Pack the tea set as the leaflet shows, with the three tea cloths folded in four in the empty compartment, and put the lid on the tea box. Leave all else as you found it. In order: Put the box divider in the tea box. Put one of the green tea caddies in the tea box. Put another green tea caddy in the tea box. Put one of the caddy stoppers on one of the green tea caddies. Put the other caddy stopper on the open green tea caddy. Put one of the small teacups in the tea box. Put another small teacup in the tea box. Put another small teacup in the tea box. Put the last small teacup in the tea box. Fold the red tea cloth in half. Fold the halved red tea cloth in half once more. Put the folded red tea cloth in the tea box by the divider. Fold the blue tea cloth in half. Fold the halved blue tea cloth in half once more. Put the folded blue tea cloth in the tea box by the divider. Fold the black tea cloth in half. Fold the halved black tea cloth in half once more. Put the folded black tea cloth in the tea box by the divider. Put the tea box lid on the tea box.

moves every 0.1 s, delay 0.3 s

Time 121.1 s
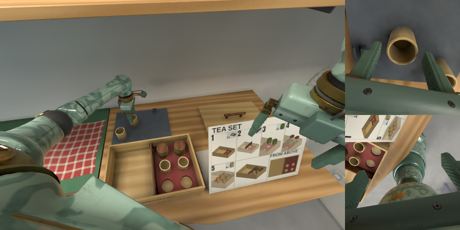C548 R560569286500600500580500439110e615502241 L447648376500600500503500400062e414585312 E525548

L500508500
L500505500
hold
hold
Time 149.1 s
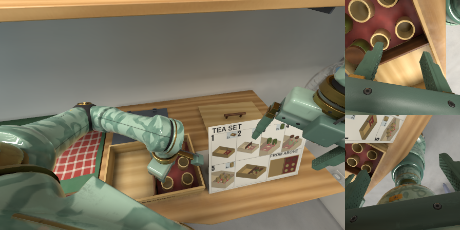C548 R563571285500600500581501441105e618505239 L498620292501600500455500411056e433583322 E525548

R513508496500498500500 L499493508500484500500e498492504
R513508496500498499497 L499493507500485500503e498493503
R513508496500498499500 L499492508500485500500e498491504
R513508496500498500497 L499492508500484500500
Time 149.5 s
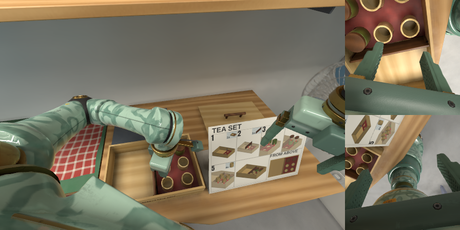C548 R569575284499600500582501443099e622509235 L497617296501600500477500403056e432578324 E525548

R513509496 L499493508500484500500
R513509496500498500497 L499493508500485500500
R513508496 L499493508500485500500
R513508496500498499500 L499493507500484500500
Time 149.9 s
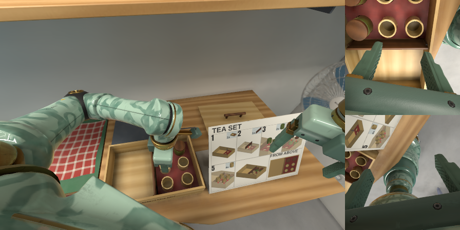C548 R574578282499600500584501445093e626512232 L497614299500600500500500400059e431574326 E525548

R513509496500498499500 L499492507501484500500
R513509496500498500495 L499492507500485500500e497492502
R513508496 L499493508500485500500e497493502
R513508496500498500497 L499493508500484500503e497492502
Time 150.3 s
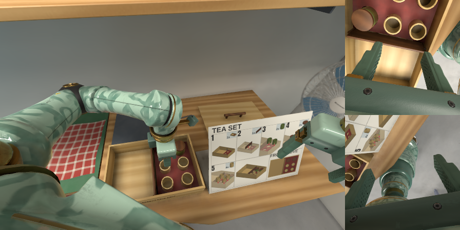C548 R580582281500600500585500448090e628516228 L497611302500600500523500403059e430569328 E525548

R513508496 L499493508500484500500
R513508496500498499497 L499492508500485500500
R513509496 L499492507500485500500
R513509496500498500497 L499493507500485500500
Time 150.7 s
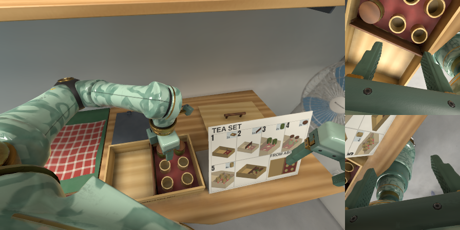C548 R585586279499600500587501450082e631520223 L496608306500600500544500410062e429566329 E525548

R513508496500498500500 L499493508500484500500
R513508496500498500497 L499492508500484500500
R513509496500498500500 L499492508501485500500
R513509496500498500497 L499493508500485500500
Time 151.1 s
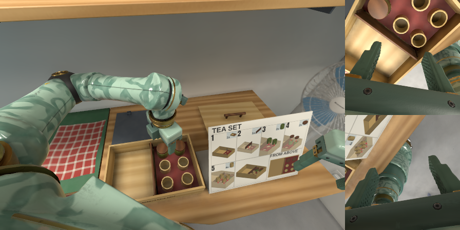C548 R591590278500600500588500452076e633524219 L496605309500600500563500423062e427561330 E525548

R513508496 L499493507500484500500e497493501
R513508496500499499497 L499492507500484500500e498493501
R513508496500498499500 L499493507500486500500e498493501
R513508496500498500500 L499495506500489500500e498494500
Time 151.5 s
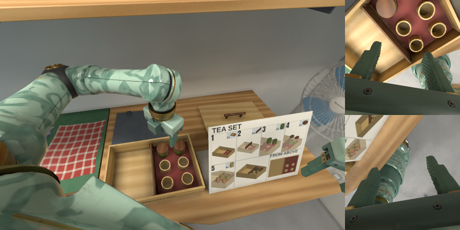C548 R597593277499600500589501455070e634528215 L496602313500600500579500439062e426557330 E525548

R512508496500498500500 L499496504500492500500e498496500
R510507497 L500497502500495500500
R507504498 L500499501
R504502498500499500497 L500499501501499500500
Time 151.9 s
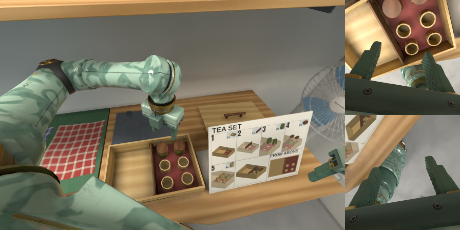C548 R602597275500600500590500457067e635531211 L495599315500600500590500455062e425555330 E525548

hold
hold
R500500500
hold
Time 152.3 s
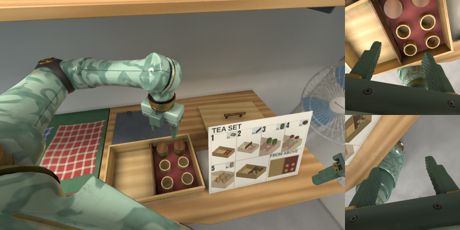C548 R605599274500600500591500459064e635532210 L495599316500600501591501459062e425554331 E525548

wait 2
R500501500 L499501499
R500506500e501511500 L500506499e498495502
R500513500e502521500 L500513500499500500500e498494504
R500520500e503527501 L500520500e499499505
R500524500e503529501 L500525501e500506505
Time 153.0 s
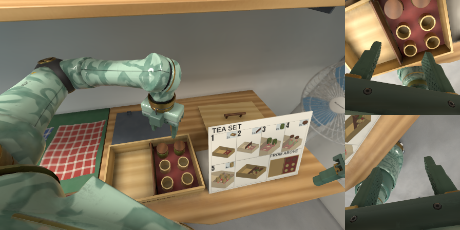C548 R605599274500600500591500459064e635533210 L495599316500600501591501459062e425553331 E525548

R499524500e503529501 L500524500e501510505
R499523499e503529501 L500522500e501512505
R500521500e503527501 L500521499e501513505
R500521500499500500500e503526501 L500521499e501514505
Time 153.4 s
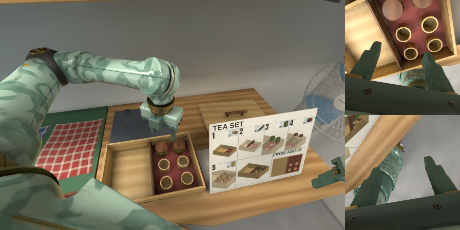C548 R604601272500600500591500459064e636538208 L494601314499600500591501459062e424548331 E525548

R500519500e503524501 L500519500e501514505
R500518499e503523500 L500517500e501513505
R500518499e503523500 L500518500e501513505
R500518499e503523500 L500518500e502513505
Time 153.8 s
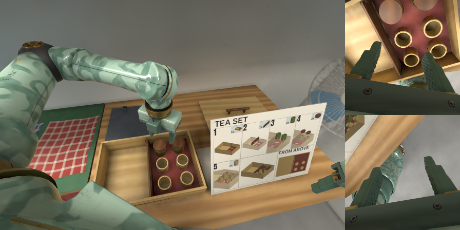C548 R603601270500600499591500459064e636540206 L493601311500600500591500459062e423545330 E525548

R499518500e503523501 L499518500e502513505
R499519500e503524501 L499519499e502514506
R500521500e503527500 L500521499e503515506
R500519500e503525500 L500519499e503512506
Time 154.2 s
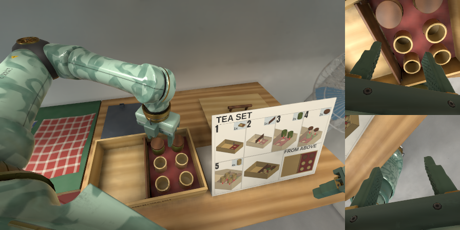C548 R602601267500600499591500459064e635541204 L492601309500600500591500459062e423542330 E525548

R500516499e503524500 L500516499e503509506
R499512499501500500500e503523499 L500512499e502507505
Re502516498 Le501500503
L500500499501500500500
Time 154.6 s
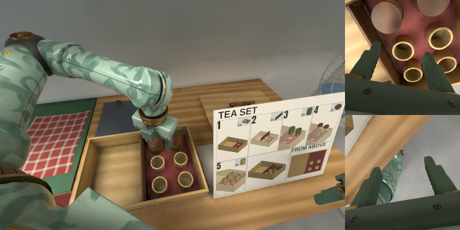C548 R600600263500600499591500459064e635543201 L490600305500600500591500459062e422538329 E525548

hold
hold
hold
hold
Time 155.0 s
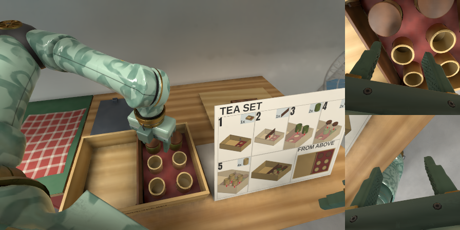C548 R599598261500600500591500459064e634543199 L489598303500600501591501459062e422533328 E525548

B498502501
B494506505
B489512509
B484518513
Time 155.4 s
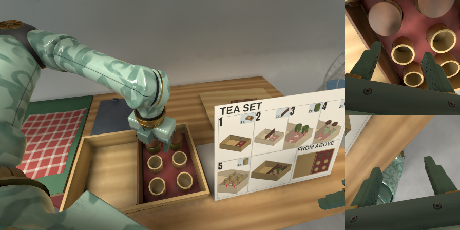C548 R599598261500600500591500459064e634543199 L489598303499600501591501459062e422534327 E525548

B479524517
R499499499 B475529521
B471533524
B468536527
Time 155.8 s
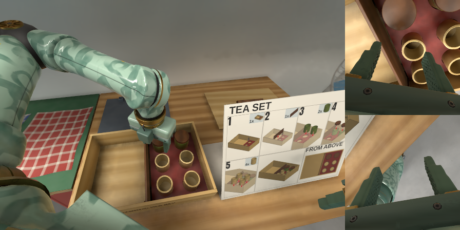C548 R599598261500600500591500459064e632543199 L489598303499600501591501459062e419534326 E525548

B465538529
B462540530
B461542531
B462542531
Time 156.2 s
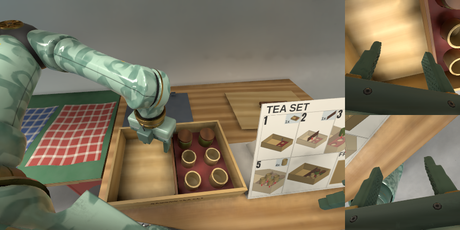C548 R599598261500600500591500459064e632543199 L489598303499600501591501459062e418534326 E525548

L499500500 B463541531
B464539530
B465537528
B468535525
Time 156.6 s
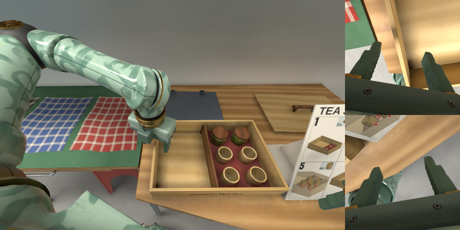C548 R599598261500600500591500459064e632543199 L490598303500600501591501459062e418534326 E525548

B472531523
B477526520
B481521516
B486516511
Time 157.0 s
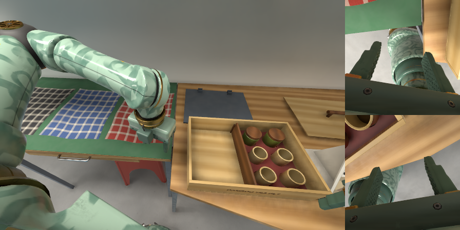C548 R599598261500600500591500459064e633543199 L489598303500600501591501459062e420534327 E525548

B491510507
B497505504
B502505504
B506510507
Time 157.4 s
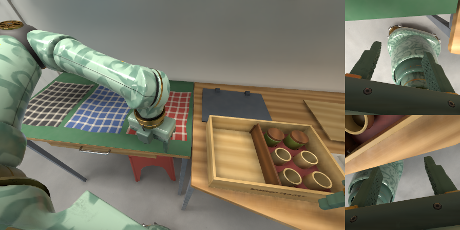C548 R599598261500600500591500459064e635543199 L489598303500600501591501459062e422534327 E525548

B510517512
B514524518
B517530523
B520536527
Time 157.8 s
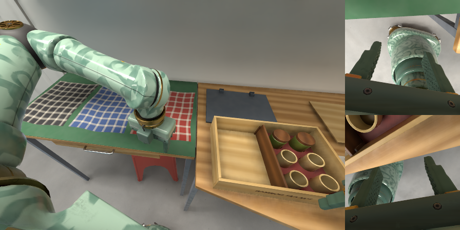C548 R599598262500600500591500459064e633543201 L489598303499600501591501459062e420534329 E525548

B523541530
B525544533
B525546535
B526548535
